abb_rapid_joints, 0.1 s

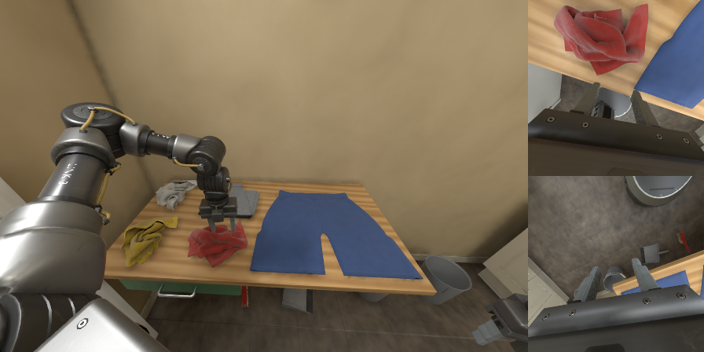R joints 119 51 -129 122 -67 7 -34, 439 -361 983, 0 0 -100, -18 98 0, 56. L joints 114 49 -121 122 -72 6 10, 441 340 983, 0 0 -100, 50 -87 0, 56. Torso joints 760. Base. Head 25 34. Camera 130 38 1475, 75 35 -56, 42 -91 0
T_ROB_R: MoveAbsJ [118.9,50.5,-129.0,121.7,-67.2,7.1,-33.7], vmax, fine, tool0;
T_ROB_R: g_MoveTo 56.0;
T_ROB_L: MoveAbsJ [113.7,49.3,-120.8,122.4,-71.6,6.4,9.9], vmax, fine, tool0;
T_ROB_L: g_MoveTo 56.0;
Set_torso [759.7];
Set_base [0.0,0.0,0.0];
Set_head [25.1,33.9];

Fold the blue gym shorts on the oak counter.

T_ROB_R: MoveAbsJ [118.9,50.7,-129.0,121.8,-67.2,7.0,-33.7], vmax, fine, tool0;
T_ROB_L: MoveAbsJ [113.8,49.3,-120.8,122.6,-71.6,6.3,10.1], vmax, fine, tool0;
Set_base [59.6,-0.4,-0.9];
